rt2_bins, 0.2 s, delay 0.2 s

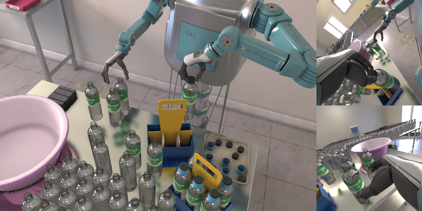R 349 -294 166, 50 65 -57, 79 -61 0, 77, tips 15 1 125, 21 93 125, 4 93 125. L 341 76 331, 0 0 -100, -37 93 0, 21, tips 15 -28 124, 21 -63 125, 5 -64 125. Base. Camera 1123 385 1003, -61 -36 -71, -52 85 2

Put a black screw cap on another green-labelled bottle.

0 128 128 128 128 128 128 52 128 128 128 128 128 128 128 128 128 148 147 129 129 127 131 239 128 128 128 128 128 128 128 128 128 128 128 128
